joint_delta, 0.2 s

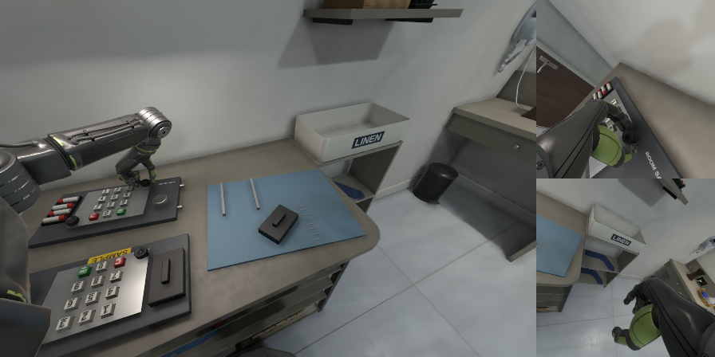R joints 134 90 -93 122 93 -94 32, 351 -384 235, -1 0 -100, 100 0 -1, 28, tips 15 17 124, 15 77 125, 6 43 74, -10 40 66, -21 39 60. L joints 98 55 -103 74 67 -108 126, 500 493 49, 0 0 -100, 35 -94 0, 29, tips 15 -24 124, 23 -69 126, 6 -69 126, -10 -40 66, -22 -39 60. Torso joints 290. Base. Head 10 41. Camera 104 15 468, 75 14 -65, 18 -98 0

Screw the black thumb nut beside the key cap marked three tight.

R500500500500500500500501t500500500m500500500r500500500l500500500 L514505480514504513491478t500495500i500506500m500506500r500500500l501500500 B500500500
